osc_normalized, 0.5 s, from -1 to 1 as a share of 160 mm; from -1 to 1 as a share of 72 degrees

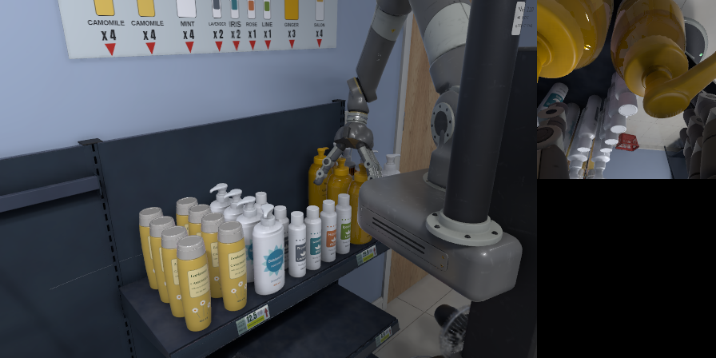R 498 -62 215, -25 33 -91, -86 -50 5, 152, tips 0 -92 176, 30 91 178, 0 90 179, -30 91 178. Base. Camera -368 568 601, 86 -38 -33, -41 -91 -3

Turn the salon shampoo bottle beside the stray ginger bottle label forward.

[0.055, -0.229, 0.151, -0.011, -0.021, 0.307, -1.00, 0.000, 0.005, 0.008, 0.000, 0.000, 0.000, 0.000, 0.000, 0.000, 0.000, 0.000, 0.000, 0.000, 0.000, 0.000]
